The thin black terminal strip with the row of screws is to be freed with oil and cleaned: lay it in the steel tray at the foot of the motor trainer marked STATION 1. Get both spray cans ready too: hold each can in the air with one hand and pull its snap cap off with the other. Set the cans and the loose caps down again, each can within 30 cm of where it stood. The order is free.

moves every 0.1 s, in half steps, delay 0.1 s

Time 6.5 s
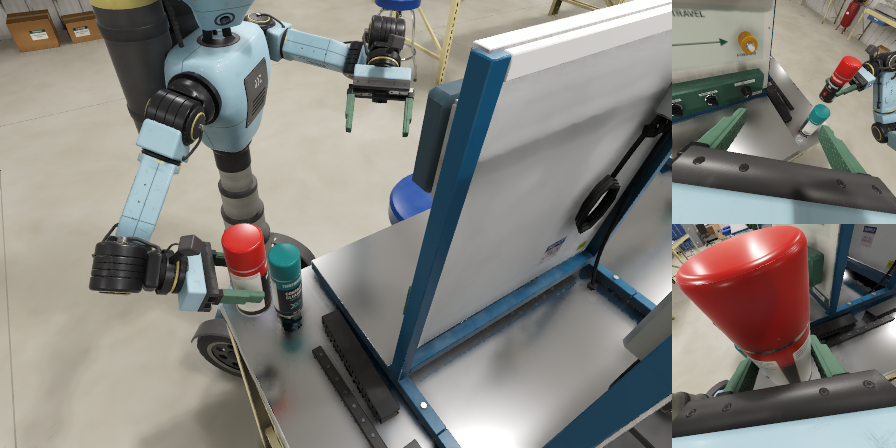C544 R469640362581548532536500407065e392665388 L520608425490553416401500512100e520621533

R591464527501474498500
R595490540501478498500
R591504554498482499500
R582516570499484497500
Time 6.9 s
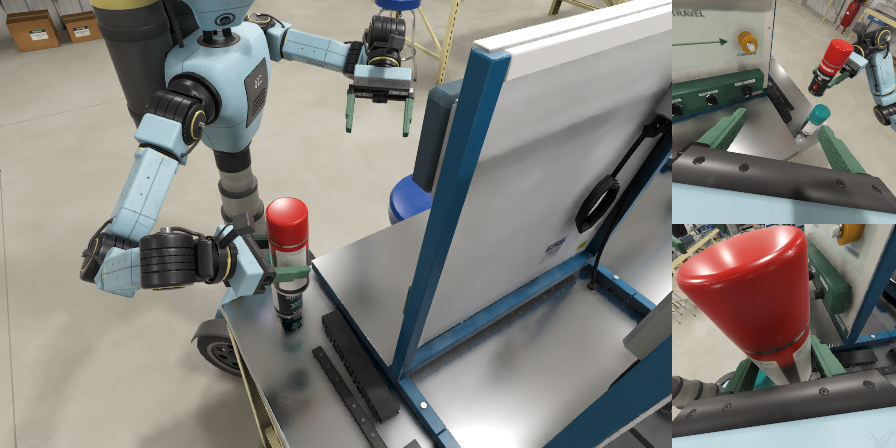C544 R490632369572548550557501418065e401648374 L520608425490553416401500512100e520621533

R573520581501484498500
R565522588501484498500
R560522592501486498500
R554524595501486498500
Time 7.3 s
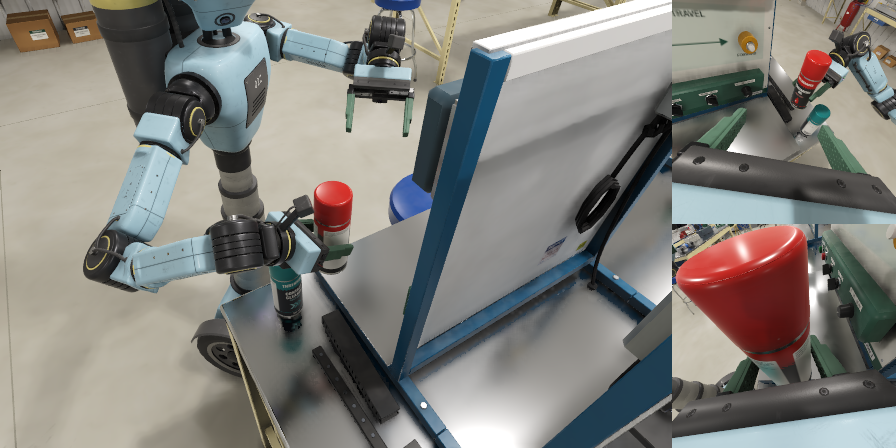C544 R504635383566548558566501424065e406644372 L520608425490553416401500512100e520621533

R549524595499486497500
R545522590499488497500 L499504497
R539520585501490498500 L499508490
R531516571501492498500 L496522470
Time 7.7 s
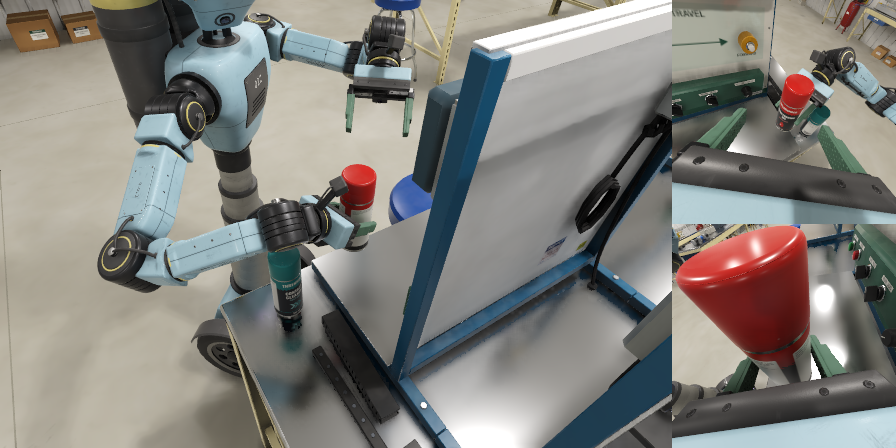C544 R515641403560549563573500431065e414644371 L520608425490553416401500512100e520621533

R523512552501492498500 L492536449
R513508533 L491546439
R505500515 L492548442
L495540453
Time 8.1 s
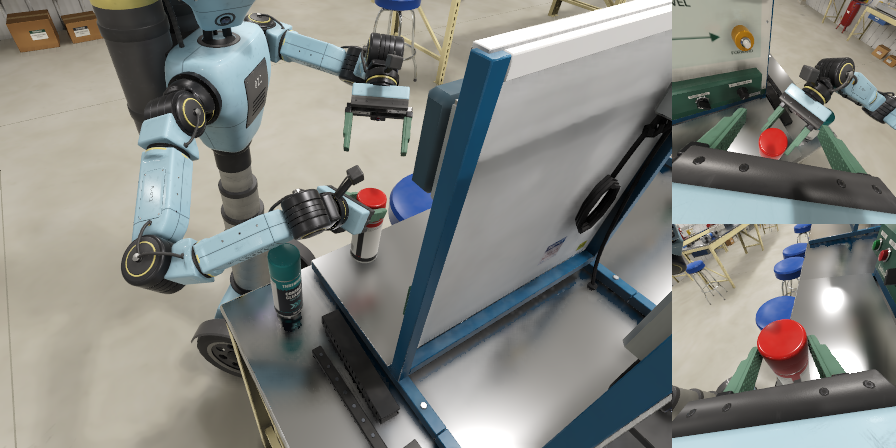C544 R521644414557548567576500435064e421647373 L519615415490553416401500512100e517622527

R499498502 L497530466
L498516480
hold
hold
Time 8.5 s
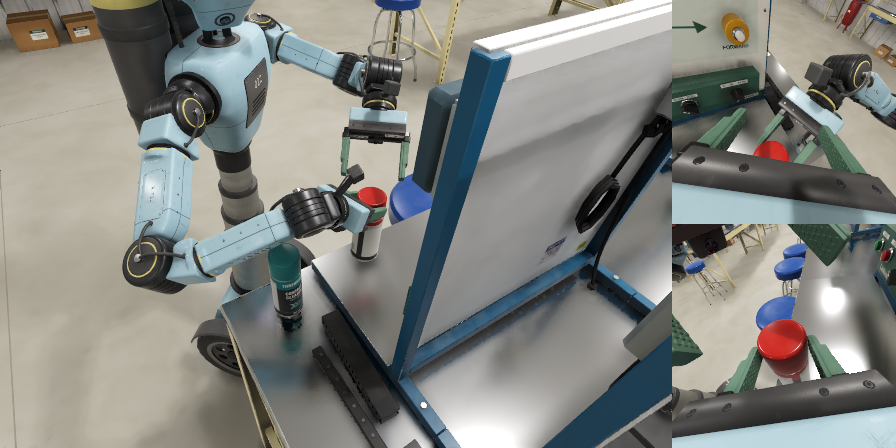C544 R521644414557548567576500435064e421648373 L518622407490553416401500512100e513624521

hold
hold
R500508500
R500516500
